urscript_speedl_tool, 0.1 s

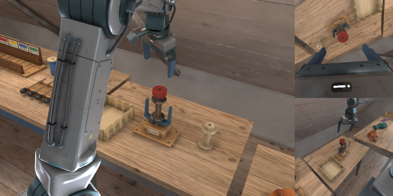R 53 394 801, 8 96 26, -63 -15 76, 110. Camera 720, 2 55 83, 100 -4 0

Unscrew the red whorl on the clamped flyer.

speedl(in_tool([-0.038, 0.043, 0.078, 0.12, 0.50, -1.13]), a=5)
rq_move(0)
